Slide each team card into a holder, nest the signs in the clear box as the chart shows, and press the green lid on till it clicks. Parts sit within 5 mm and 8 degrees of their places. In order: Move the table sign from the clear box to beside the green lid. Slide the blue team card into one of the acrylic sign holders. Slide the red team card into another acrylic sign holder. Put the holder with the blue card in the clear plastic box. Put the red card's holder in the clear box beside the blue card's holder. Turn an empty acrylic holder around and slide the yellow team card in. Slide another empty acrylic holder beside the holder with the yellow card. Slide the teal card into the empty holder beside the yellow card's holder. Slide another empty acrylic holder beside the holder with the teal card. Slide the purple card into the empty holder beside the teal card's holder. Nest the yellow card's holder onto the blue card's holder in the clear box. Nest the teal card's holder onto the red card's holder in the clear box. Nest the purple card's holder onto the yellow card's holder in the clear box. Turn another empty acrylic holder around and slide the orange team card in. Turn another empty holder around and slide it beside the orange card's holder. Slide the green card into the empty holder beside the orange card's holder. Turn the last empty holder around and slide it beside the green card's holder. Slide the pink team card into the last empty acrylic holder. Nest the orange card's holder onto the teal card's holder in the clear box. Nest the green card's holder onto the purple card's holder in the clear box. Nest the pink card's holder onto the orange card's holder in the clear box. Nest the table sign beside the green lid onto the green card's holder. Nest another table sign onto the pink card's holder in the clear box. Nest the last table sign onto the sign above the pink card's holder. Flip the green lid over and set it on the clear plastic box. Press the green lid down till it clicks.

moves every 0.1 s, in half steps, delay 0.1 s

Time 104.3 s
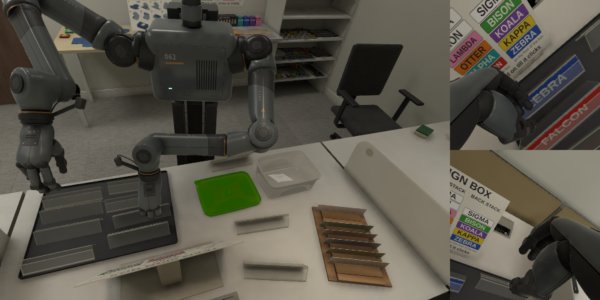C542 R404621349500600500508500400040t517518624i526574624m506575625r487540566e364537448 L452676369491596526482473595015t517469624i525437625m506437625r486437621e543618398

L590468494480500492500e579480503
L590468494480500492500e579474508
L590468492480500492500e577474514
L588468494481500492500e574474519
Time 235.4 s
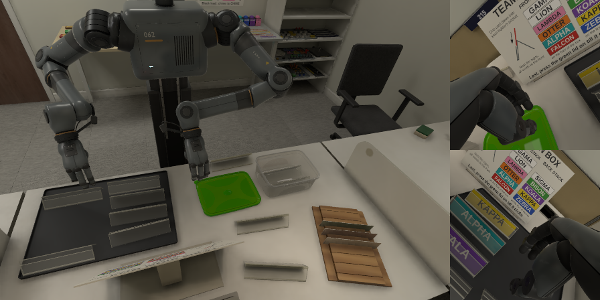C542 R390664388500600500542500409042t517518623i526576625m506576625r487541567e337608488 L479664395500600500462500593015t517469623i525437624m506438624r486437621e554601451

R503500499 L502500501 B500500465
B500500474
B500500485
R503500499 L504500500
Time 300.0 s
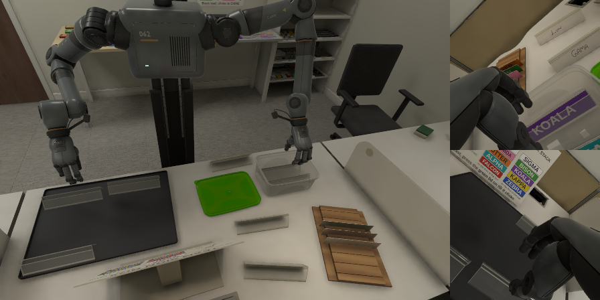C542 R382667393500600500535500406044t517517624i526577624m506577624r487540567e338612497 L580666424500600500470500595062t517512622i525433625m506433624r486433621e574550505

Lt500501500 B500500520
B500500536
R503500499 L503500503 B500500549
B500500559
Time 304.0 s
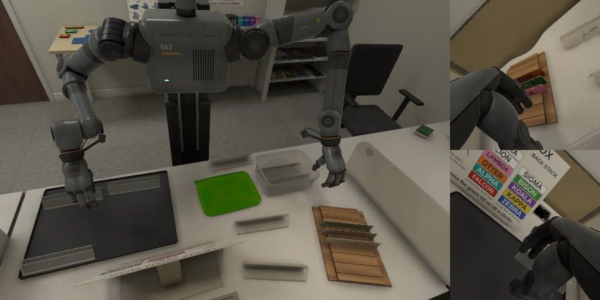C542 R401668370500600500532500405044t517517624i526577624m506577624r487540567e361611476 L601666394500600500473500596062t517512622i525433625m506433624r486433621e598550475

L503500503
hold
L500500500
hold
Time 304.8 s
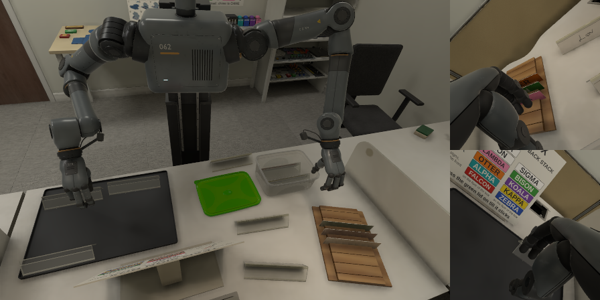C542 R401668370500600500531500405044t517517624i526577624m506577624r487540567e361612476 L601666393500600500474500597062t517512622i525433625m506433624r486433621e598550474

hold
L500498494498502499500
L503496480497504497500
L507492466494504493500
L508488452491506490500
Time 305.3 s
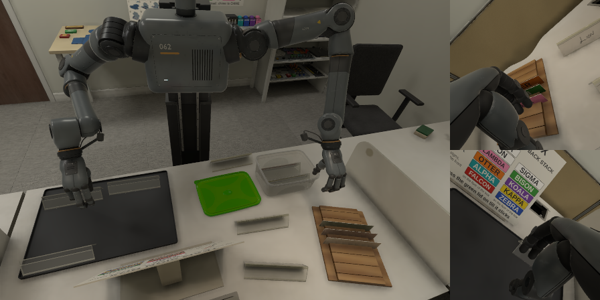C542 R401668370500600500531500405044t517517624i526577624m506577624r487540567e361612476 L601665390502600498476503597062t517512622i525433625m506433624r486433621e598552474

L511482438487508489500
L516478425484510485500
L520474415484510481500
L522468410485508479500e510548487
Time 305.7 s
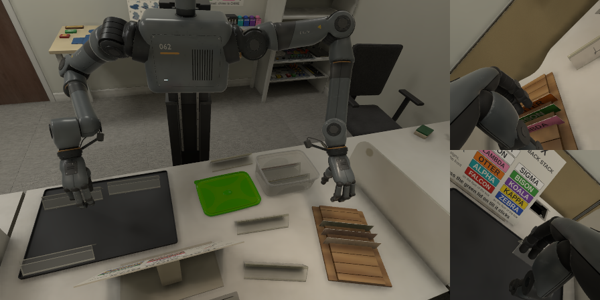C542 R401668370500600500531500405044t517517624i526577624m506577624r487540567e361612476 L605661374513598487484515597062t517512622i525433625m506434624r486433621e600558471

L527462408483504478500e508554484
L534460412485502477500e506556483
L539456414487500478500e503560480
L546460426491496479500e502562479
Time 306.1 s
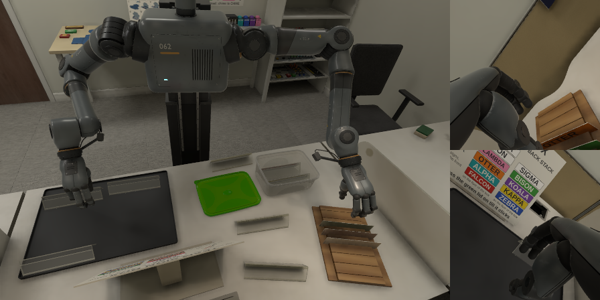C542 R401668370500600500531500405044t517517624i526577624m506577624r487540567e361612476 L613652354527593477489527596062t517512622i525433625m506434624r486433621e601570467

L550464436493494480500e498566484
L554472448498492482500e494572483
L555486463505490487500e490570481
L552496475509490493500e486568482
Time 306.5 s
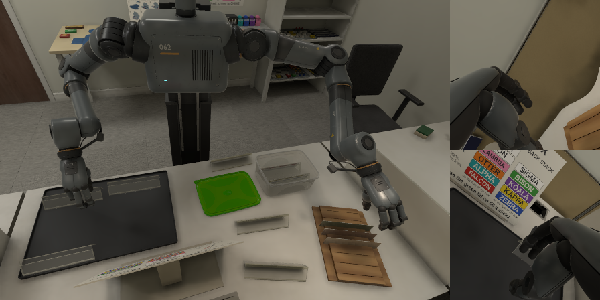C542 R401668370500600500531500405044t517517624i526577624m506577624r487540567e361612476 L625646343539589479487528595062t517512622i525433625m506434624r486433621e600584463

L547512488513494499500e482570480
L542526501516496504500e479568483
L534538511518498509500e476564484
L523546518519502512500e474558484
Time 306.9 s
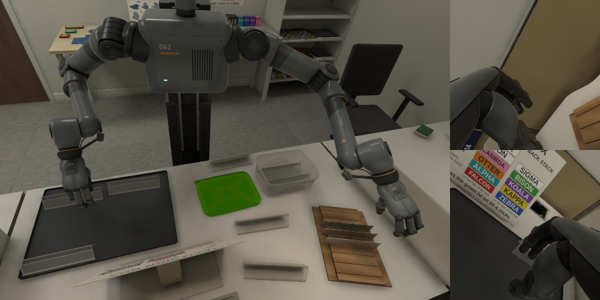C542 R401668370500600500531500405044t517517624i526577624m506577624r487540567e361612476 L633651342537593490484517597062t517512622i525433625m506434624r486433621e596598458

L513554522518508515500e474554484
L503558525516510519500e472550485
L492558525514512520500e472546485
L485556522511516521500e473540485
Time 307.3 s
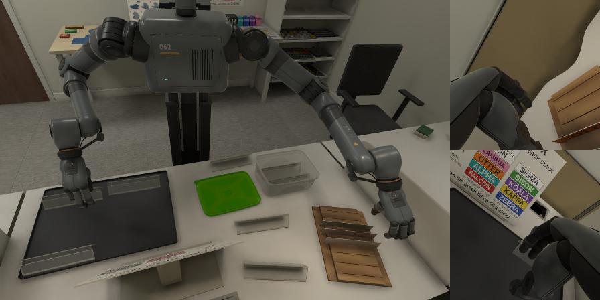C542 R401668370500600500531500405044t517517624i526577624m506577624r487540567e361611476 L633664348523597499490503599062t517512622i525433625m506434624r486433621e590609455

L479552520508516523500e475534486
L475546516505516521500e477528487
L473540513502514518500e480524490
L476532512501512515500e483520494
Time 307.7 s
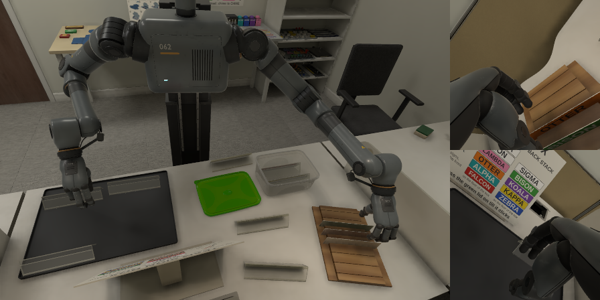C542 R401668370500600500531500405044t517517624i526577624m506577624r487540567e361612476 L628674351507600501502499600062t517512622i525433625m506434624r486433621e585616453

L479524509499510513500e487514495
L485516505498508510500e491508496
L490508503e494504498
L496502500499502502500e498502499
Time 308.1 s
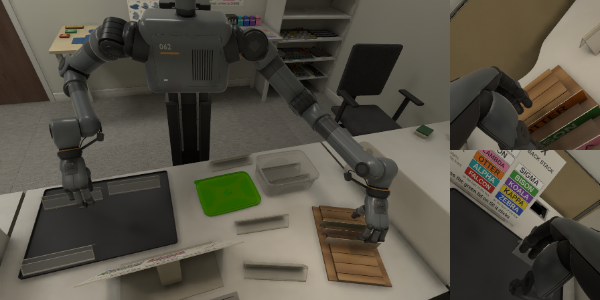C542 R401668370500600500531500405044t517517624i526577624m506577624r487540567e361611476 L624678353500600500508500600062t517512622i525433625m506434624r486433621e583618452

hold
hold
hold
R513506527500502500500 L500514500t500492502i500504500m500502501r500503500
R526514555 L502528501t500486502m500504501r500504500
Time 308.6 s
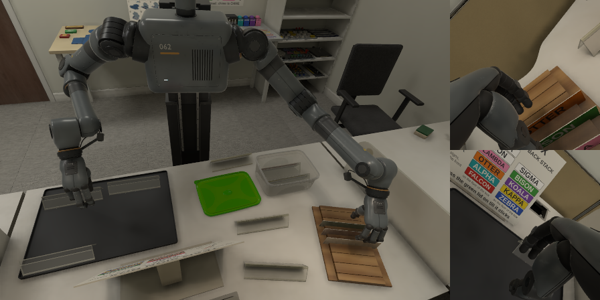C542 R401668370500600500531500405044t517517624i526577624m506577624r487540567e362612478 L624678353500600500509500600062t517512622i525433625m506434624r486433621e583618452

R536518574500502500500 L502522501500498500500t500484501m500503500
R539520582500504500500 L502506501t500489500
R540522586500504500500 Lt500491500
R541522587500504500500 Lt500489500
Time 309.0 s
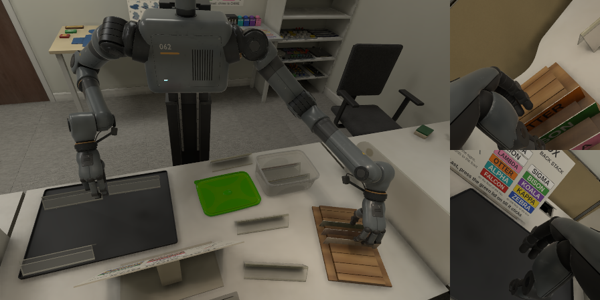C542 R409672387500600500529500404044t517517624i526577624m506577624r487540567e371610494 L624682352500600500508500600041t517494624i525437625m506437624r486437621e582619451

R542522585500504500500 Lt500488500
R541522582500504500500 Lt500486499
R536520574 Lt500485499
R527516558500502500500 Lt500495499i500502499m500501500
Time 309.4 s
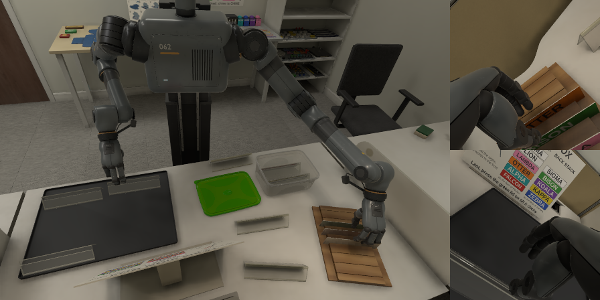C542 R418676405500600500526500403044t517517624i526577624m506577624r487540567e384605511 L624682352500600500508500600026t517479624i525437625m506437624r486437621e582619451

R515510534 Lt500495499i500504499m500502500
Lt500497500i500500499m500500501
Li500499500m500499500
Lt500497501
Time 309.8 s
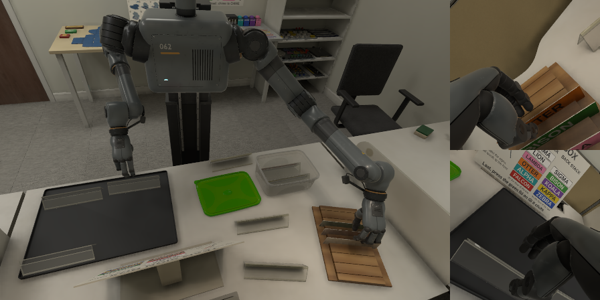C542 R420678411500600499525499403044t517517624i526577624m506577624r487540567e388602514 L624682353500600500508500600018t517472623i525439624m506438625r486437621e582619451

R500500500 Lt500499500i500501500m500501499
Lt500494498i500504499m500502499
R503512497 L500512496t500498500i500499500m500501500
R505532491500498500500 L501534487500498500500t500495499i500501500
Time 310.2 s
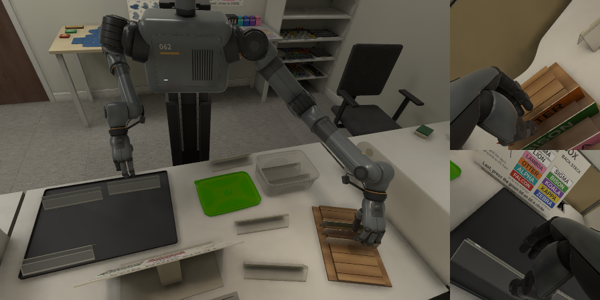C542 R421678411500600500526500403044t517517624i526577624m506577624r487540567e388603514 L624682352500600500508500600012t517468622i525440624m506438624r486437621e582619450

R505546487500496500500 L499548485t501493499i500502500m500501500
R505550487 L500544489t500502501i500498501m500499501
R503546493500498500500 L499530497m500499500
R503540499
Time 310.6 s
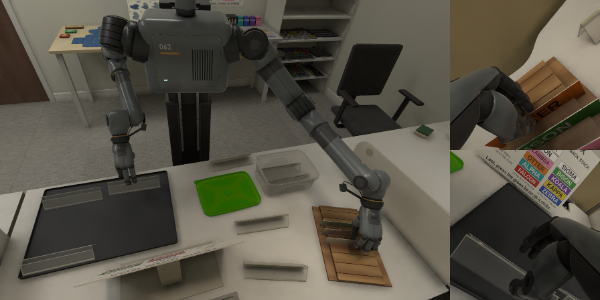C542 R422688408500600500527500404044t517517624i526577624m506577624r487540567e389609510 L624691350500600500507500600011t517466623i525439624m506438625r486437621e579619444

R502528501 Lm500499500
L502498501
hold
R500500500
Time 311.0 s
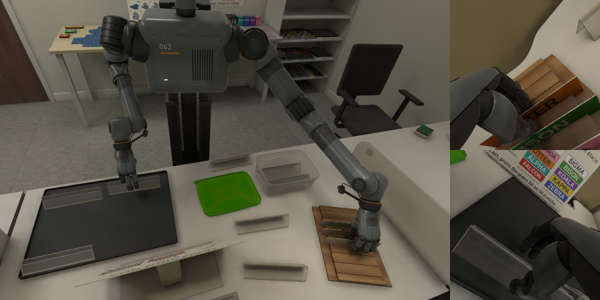C542 R422693408500600500528500404044t517517624i526577624m506577624r487540567e390611509 L624692350500600500507500600015t517469624i525437625m506437625r486437621e579619444

hold
Rt500506500i500496500m500496500 Lt500494500i499506500m500505500r500504500
hold
Ri500496500m500496500 Lt500494500i499506500m500505500r500504500
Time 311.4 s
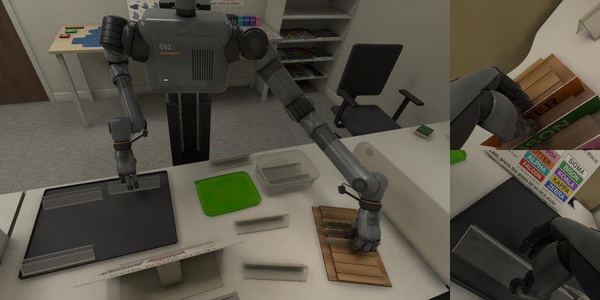C542 R422693409500600500528500404037t517521624i526574624m506574624r487540567e390611509 L624692350500600500507500600008t517465624i525441625m506441625r486440621e579619444

Rt500504500i500496500m500496500 Lt500495500i499506500m500505500r500504500
Rt500504500i500496500m500496500 Lt500495500i499506500m500505500r500504500
Rt500504500i500496500m500496500 Lt500495500m500506500r500504500
Rt500504500i500496500m500496500 Lt500496498i500504498m500501499r501508500
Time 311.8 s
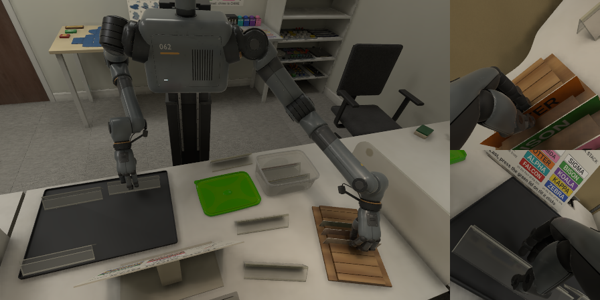C542 R422693408500600500528500404028t517525624i526569624m506569624r487540567e390611509 L624692350500600500507500600000t517461624i524446626m506446625r487444621e579619444

Rt500504500i500496500m500496500 Lt501492496i500505497m500501498r501508500
Rt500504500i500496500m500496500 Lt502487495i499507497m500502498r500505499
Rt500504500i500496500m500496500 Lr500503499
Rt500499500i500501500m500496500 Li500505498
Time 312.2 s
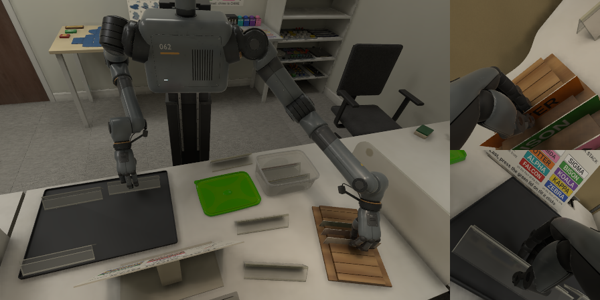C542 R422693408500600500528500404020t517528624i525565625m506565624r487540567e390611509 L624692350500600500507500600000t517461623i524448625m506447624r487448622e579619444

Rt500504499i500499500m500499500
Rt501507498i500498499m500499499r500500498
Rt501508498r500500497 Lr500504498
R504500484i500497499m500497499r500500497 L498490499
R516500459r500500497 L498470499
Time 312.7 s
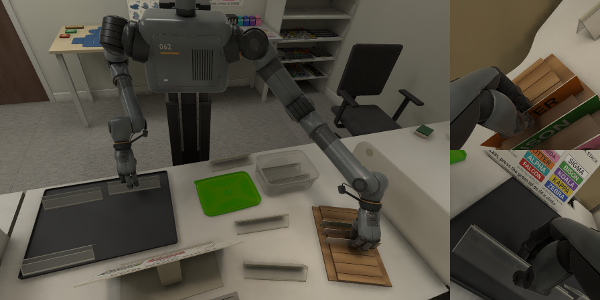C542 R422693407500600500528500404019t517530623i525565624m506565624r487540564e390612509 L624691350500600500507500600000t517460623i524448624m506447624r487448622e579619444

R523500440 L501454498
R526500433r500501498 L501448498
R527500431 L500448500
R527500429 L498450499
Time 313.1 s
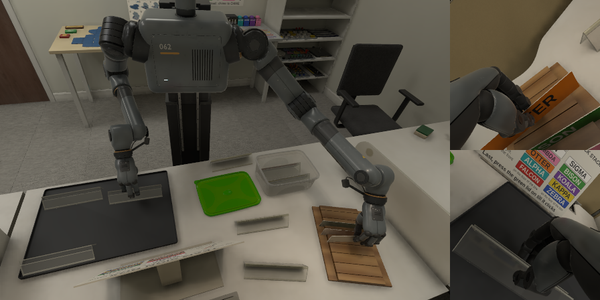C542 R427693393500600500528500404019t517530623i525565624m506565624r487541561e391624497 L624680350500600500507500600000t517460623i524446625m506447624r487449621e582618449

R527500429 L498466499
R527500431 L500484500
R526500433500498500500
R525500435
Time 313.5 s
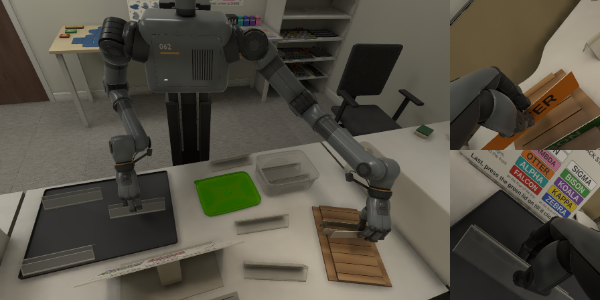C542 R433693378500600500528500404019t517530623i525565624m506565624r487541561e393634483 L624676350500600500507500600000t517460623i524446625m506447624r487449621e583618450

R519500451500484500500
R509500478500454500500
R500500496500434500500
R497500501498426499500
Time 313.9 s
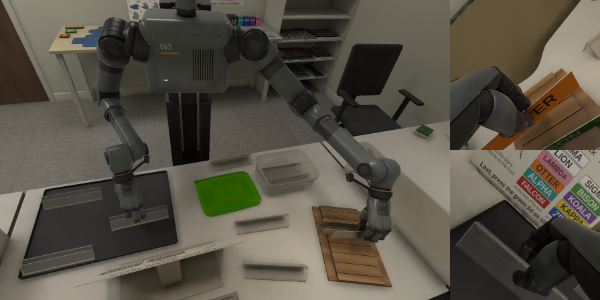C542 R436693372499600500554501416018t518530623i525565624m506564624r487541561e380633468 L624676350500600500507500600000t517460623i524446625m506447624r487449621e583618450

R499502502499426497500
R501502503501426498500
R499502502502426501500
R497502501500426500500t498506499e462444404
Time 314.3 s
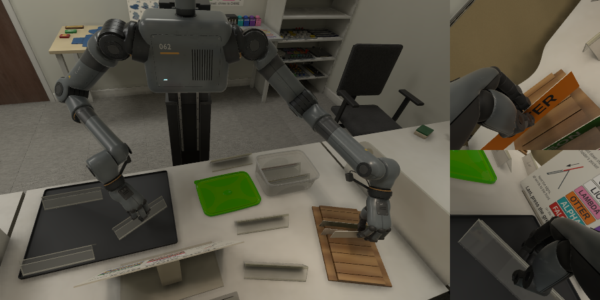C542 R436693372499600500590500456018t518530623i525566624m506564624r487541561e362619447 L624676350500600500507500600000t517460623i524446625m506447624r487449621e583618450

R497502503501426498500
R499502504501424498500
R499502502500426500500
R501504503500424500500
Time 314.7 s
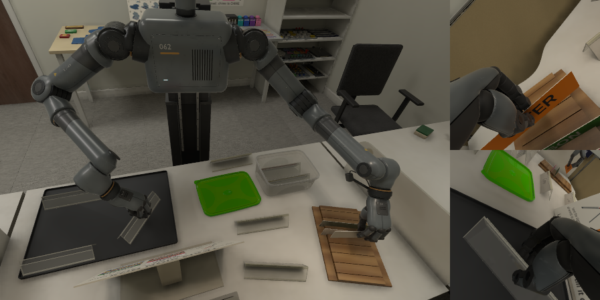C542 R435692371500600499600500509018t518530624i525566624m506563624r487541561e361612431 L624676350500600500507500600000t517460623i524446625m506447624r487449621e583618450

R501504503502424501500 Lt501490497i499507498m500502499r500502499
R501504503502424501500
R501504503500424500500
R499504504500424500500
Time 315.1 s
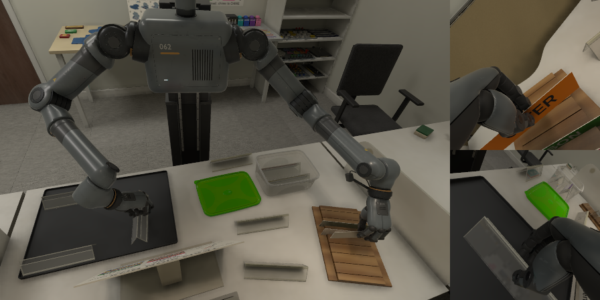C542 R436692371500600499580500560018t518530624i525566624m506563624r487541561e368613418 L624676350500600500507500600000t517460624i524446625m506447624r487449621e583618450

R499504504501426503500
R501504503501424503500
R501504503500424500500t497505498i500495499
R499504502500424500500
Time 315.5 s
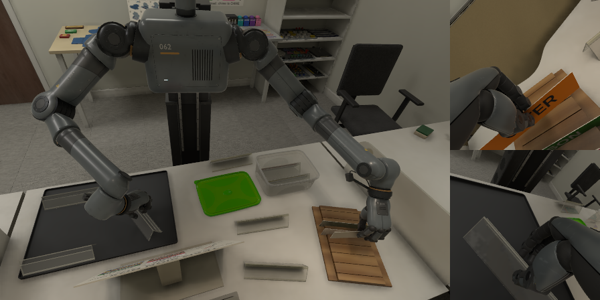C542 R435692372501600500536500593018t517530624i525566624m506563624r487541561e376613408 L624676350500600500507500600000t517460624i524446625m506447624r487449621e583618450

R499504502499426502500
R499504502499426502500
R501504503499424502500
R501504503500424500500
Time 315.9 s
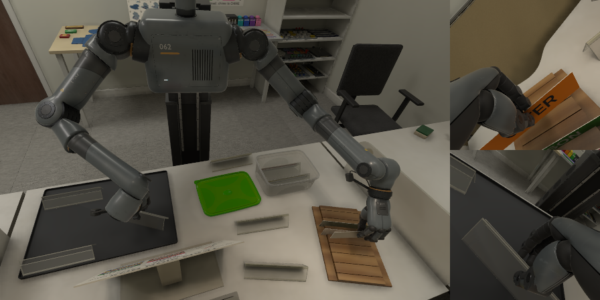C542 R435692372500600500483500599018t516530623i525566624m506563624r487541561e383613401 L624676350500600500507500600000t517460624i524446625m506447624r487449621e583618450

R504504491500440500500t500506499e525490473
R511504472500470500500e530482467
R515504455e536484467
R517504444e543492472
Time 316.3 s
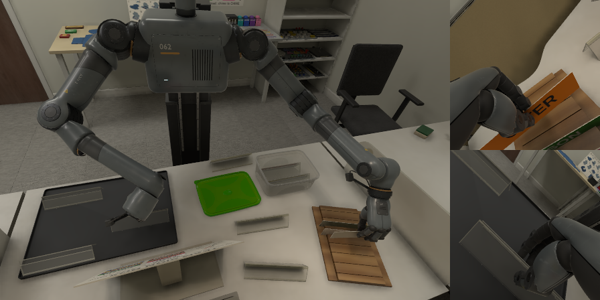C542 R437692366500600501457499590018t515530623i525565624m506564624r487541561e390610395 L624676350500600500507500600000t517460624i524446625m506447624r487449621e583618450

R517504444
R515504450498500499500t502505499
R512504464
R506504483
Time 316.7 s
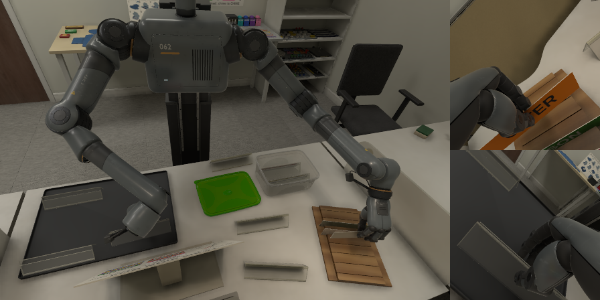C542 R440692356500600501457499590018t515530623i525565624m506564624r487541561e398609390 L624676350500600500507500600000t517460624i524446625m506447624r487449621e583618450

hold
R500504500
hold
Rt501503500i500498500m500499500 L481498504502498501500
Rt499500500i500499500m500499500 L449498510504498500500
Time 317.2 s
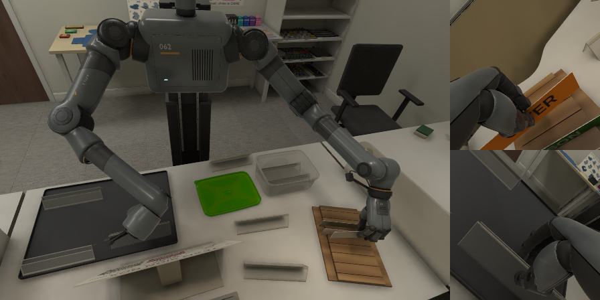C542 R440692355500600500457500590018t515530623i525565624m506564624r487541561e399609390 L624676350500600500507500600000t517460624i524446625m506447624r487449621e583618451

R499490502t500499500i500501500m500501500 L418498518506498500500
R499466502t500498500i500502500m500502500e485474490 L400496521508496501500
R499448502t501496500i500504500m500504500r500500501e479458483 L390496524507496503500
R498442499t501490500i501509500m500509500r500499503e477450481 L390496524507496503500
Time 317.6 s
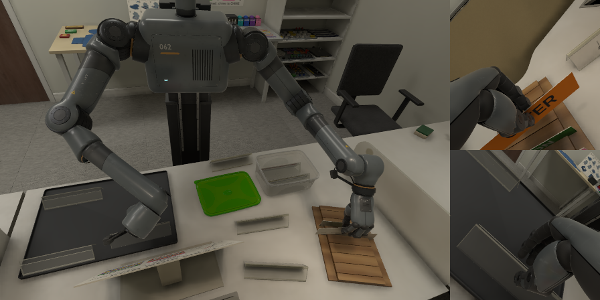C542 R440687355500600500457500590021t515529623i525567624m506565624r487541561e396604388 L606675354500600505504495600000t517460624i524446625m506447624r487449621e580624462

R499454502500524500500t501489500i501509500m500510500r500499504e479462488 L392496525507496503500
R499478502502566501500t501492500r500499504e473484504 L393496523510498502500
R500496500503596499500i500502500e462502520 L390498524510498502500
R498502499503606499500 L390498524509496504500
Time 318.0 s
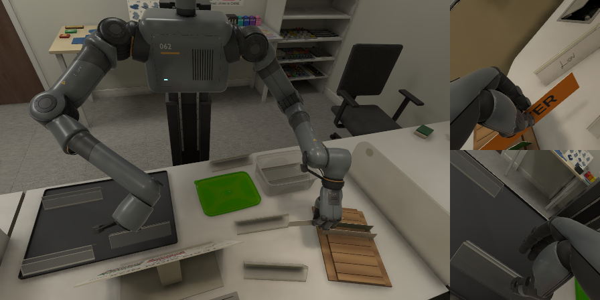C542 R441680355500600500488500599041t516518623i526576625m506576624r487540566e389599389 L582674360499599511501489599000t517460624i524446625m506447624r487449621e575629468

R498500499501608498500 L390496524507496503500
R499500502501606498500 L394496523508496501500
R499500502501606498500 L393496521510496502500
R498500499501608498500 L390498518509496504500
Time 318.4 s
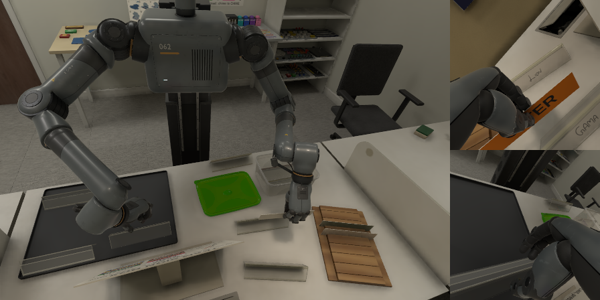C542 R441680355500600500562501578042t517517623i526576625m506576624r487540566e376600399 L559673366497599516498484599000t517460624i524446625m506447624r487449621e568633470

R498500499501608498500 L390498513507496503500
R498502499501608498500 L389498509508498501500
R500502500501604498500 L394500502508498501500
R500502500501596498500e457494561 L402500499508496501500
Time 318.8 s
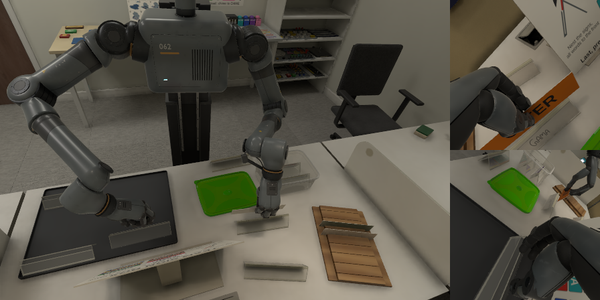C542 R440680355499600501600501510042t517517623i526576625m506576624r487540566e362598412 L535672368495597522495478597000t517460624i524446625m506447624r487449621e560638466

R501500503499590497500e472528573 L410502495507496503500
R503500503498586499500e485556582 L410502493507498503500
R503498503498586499500 L411502491506498502500
R484498509496568499500 L407502485506496502500
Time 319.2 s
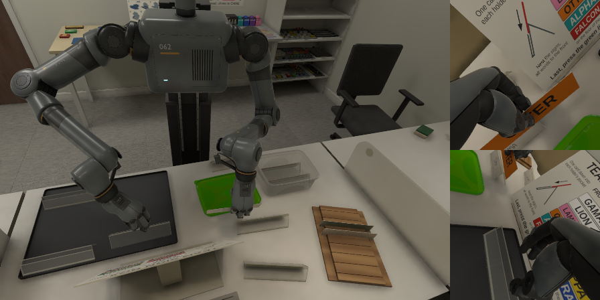C542 R440680355499600501584501446042t517517623i526576625m506576624r487540566e359607427 L515672367494596527493472596000t517460624i524446625m506447624r487449621e551641457

R455498521496540499500 L401504479508496501500
R429500533498522499500 L392504473508496501500e445498436
R416500540500516500500 L391504471506496502500e467484425
R409500546499516502500 L392504469506496502500e483472412
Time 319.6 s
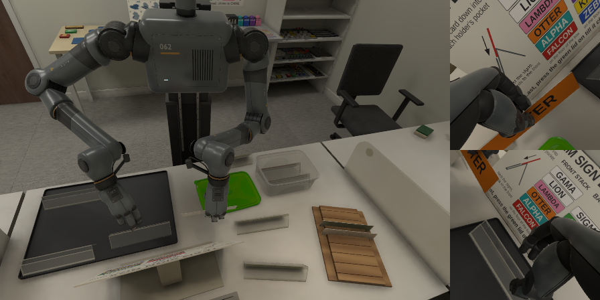C542 R430679360501600500565500424042t517517623i526576625m506576624r487540566e353604442 L493673363492594532490467594000t517460624i524446625m506447624r487449621e541640443

R410498549499516502500 L396504469507496503500e485462406
R411498547500518500500 L397504467507496503500e477454405
R410498545500518500500 L397504467506496502500e466448410
R407500546502518501500 L395504466505496504500e451444417
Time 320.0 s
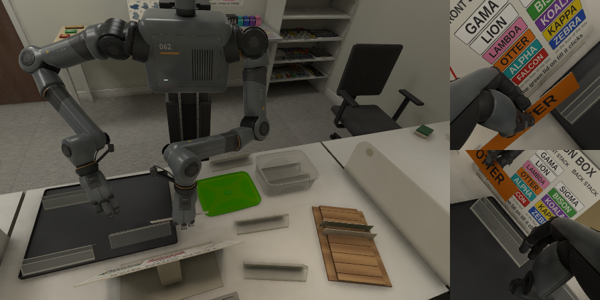C542 R411678371501600500555499417042t517517623i526576625m506576624r487540566e348590457 L470674357491592537488462592000t517460624i524446625m506447624r487449621e535630423

R409500546501518503500 L395504466507496505500e428450436
R408500548499518502500 L403504469507496505500e419452449
R408498548500518500500 L413502475505496504500e427446455
R407498548499518502500 L443500482501496503500e454458469
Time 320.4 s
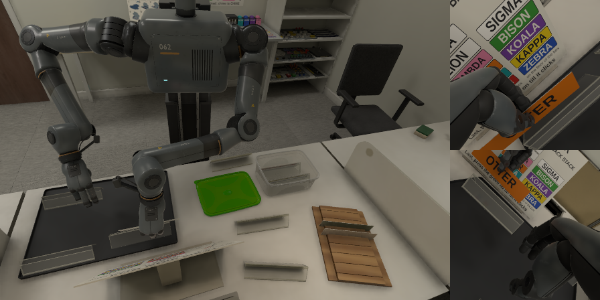C542 R391678381501600500544499410042t517517623i526576625m506576624r487540566e348579470 L448675350489590542486457589000t517460624i524446625m506447624r487449621e519619410

R407500546501518503500 L476500491e482480486
R420498542501516503500 Le499498497
R436498531499512502500e517496551
R450500524499510502500e525526563
